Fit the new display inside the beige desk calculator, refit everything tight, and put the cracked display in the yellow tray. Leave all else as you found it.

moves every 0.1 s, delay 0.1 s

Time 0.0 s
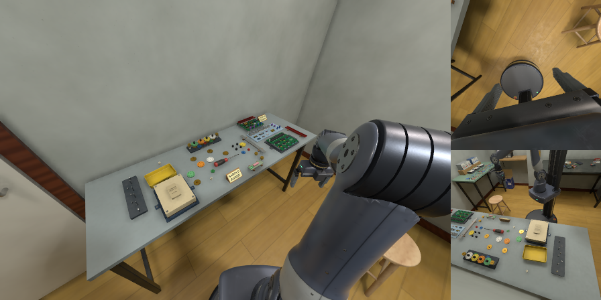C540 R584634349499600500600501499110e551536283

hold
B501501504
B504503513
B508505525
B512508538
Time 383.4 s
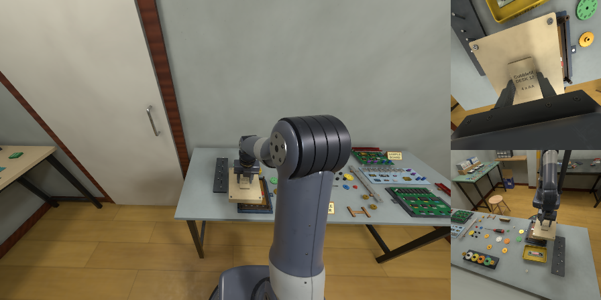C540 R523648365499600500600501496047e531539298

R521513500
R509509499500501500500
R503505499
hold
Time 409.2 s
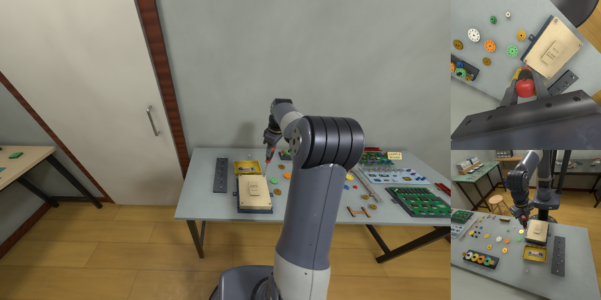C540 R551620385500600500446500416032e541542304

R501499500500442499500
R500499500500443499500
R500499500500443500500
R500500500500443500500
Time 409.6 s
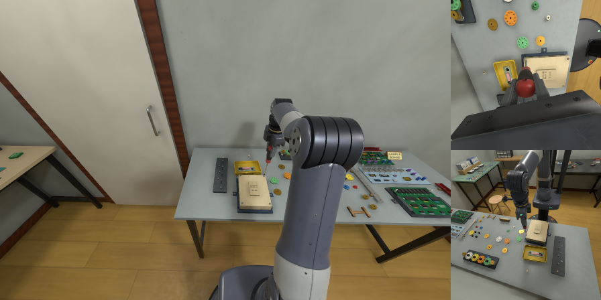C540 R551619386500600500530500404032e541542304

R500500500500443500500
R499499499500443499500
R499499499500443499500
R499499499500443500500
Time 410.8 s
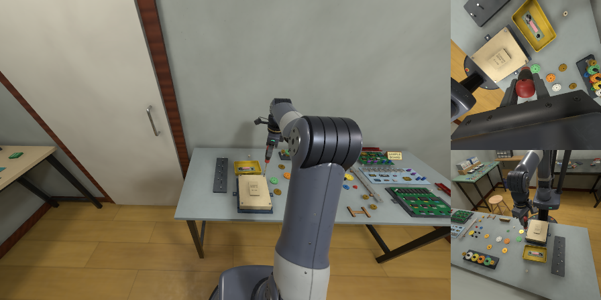C540 R550620386499600500523500597032e541542304

R500503498500475500500
R500506499
R501507499500505500500
R501505499500527500500
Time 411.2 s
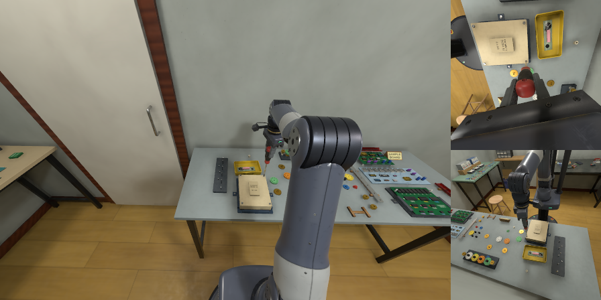C540 R550621386500600500480500598032e541542305

R501504500500547500500
R501504500500556500500
R501504500500558501500
R501504500500558501500
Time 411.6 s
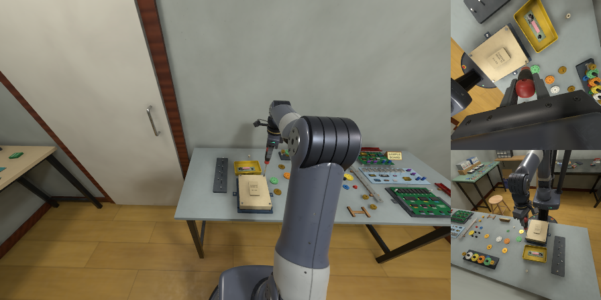C540 R551622386500600500539500592032e541542305

R501504500500557500500
R501504499500557500500
R502504499500558501500
R502504499500558501500
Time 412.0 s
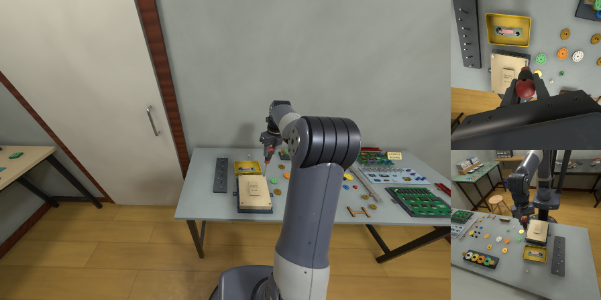C540 R551622386500600501595500531032e541542305

R501504499499558501500
R501504499500558501500
R501504498500558501500
R500504498500558501500
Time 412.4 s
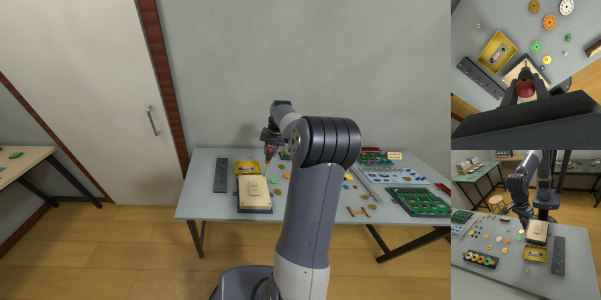C540 R551622386500600501585500447032e541542305

R500504498500558501500
R500503498500558501500
R500503498500558501500
R500503498500557501500
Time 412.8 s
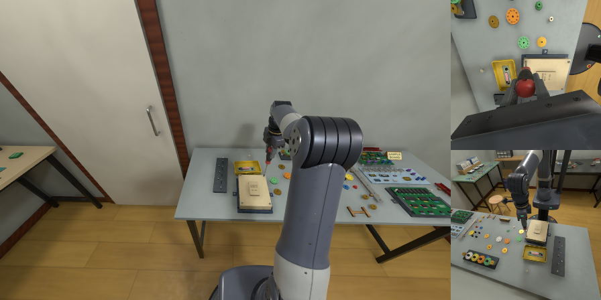C540 R552622386500600501515501401032e541542305

R500503499500557501500
R499503499500558501500
R499503499500558501500
R499503499500559501500
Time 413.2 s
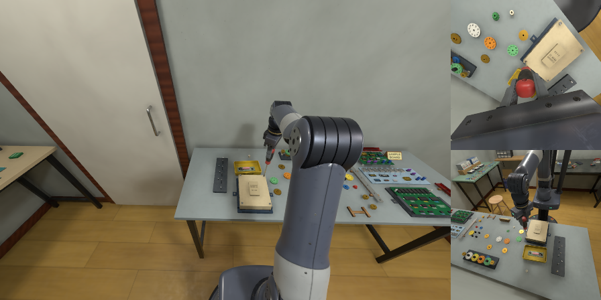C540 R551622386500600500435500424032e541542305

R499503499500554501500
R499503499500534500500
hold
hold
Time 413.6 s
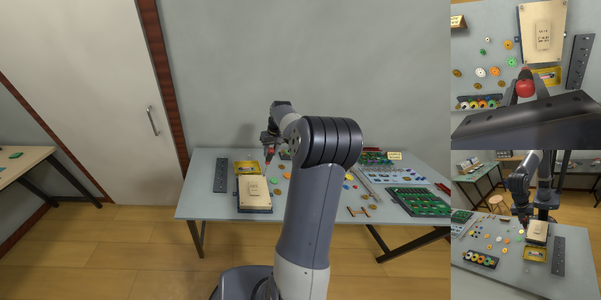C540 R551622385500600500401500486032e541542305

hold
R500498499500496500500
R501494499500490500500
R501492499500482500500
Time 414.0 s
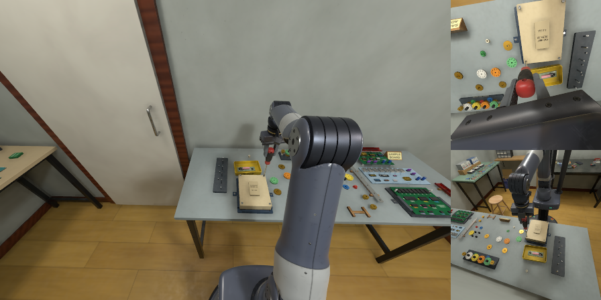C540 R551622385500600500401500485032e541542304

R501495499500474500500
R501498499500461500500
R501499500500449500500
R501499500500444500500
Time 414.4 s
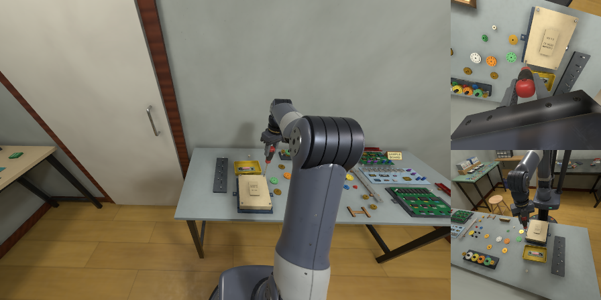C540 R551620385500600500416500446032e541542304

R501499500500443500500
R501499500500443500500
R501499500500443500500
R500499500500442500500
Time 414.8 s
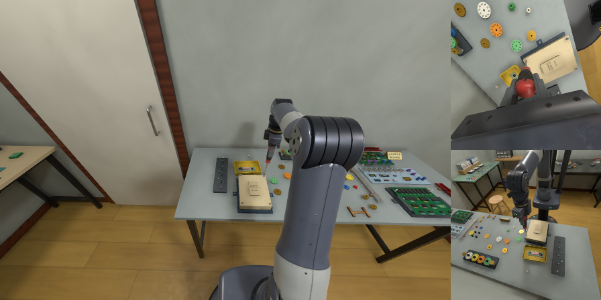C540 R551620386500600500486500401032e541542304

R500499500500443499500
R500500500500443499500
R500500500500443500500
R500499500500443500500
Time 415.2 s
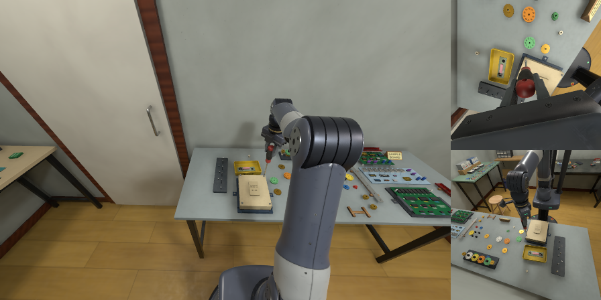C540 R551620386500600500567500426032e541542304

R499499499500443499500
R499499499500443499500
R499499499499443500500
R499499499499443500500
